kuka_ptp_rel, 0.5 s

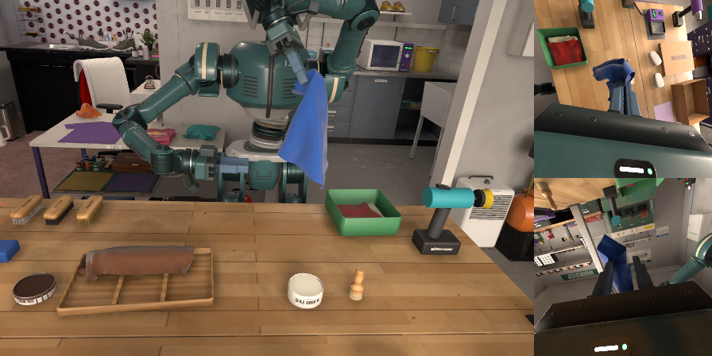R joints 45 46 -55 91 149 -55 -89, 473 -72 224, 0 100 -3, -100 -1 0, 34. L joints 134 2 -108 72 103 -105 -51, 502 57 457, 36 45 -82, 91 -37 20, 3. Torso joints 497. Base. Camera 1352 -60 604, -90 5 -43, 3 100 6

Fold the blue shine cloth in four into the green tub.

R: PTP_REL {A1 -2.35, A2 -2.19, A3 2.19, A4 -1.16, A5 1.15, A6 -0.35, A7 -1.94}
L: PTP_REL {A1 0.03, A2 -0.15, A3 -0.17, A4 0.12, A5 -0.22, A6 -0.04, A7 -0.02}
SET_torso({t1 0.9})
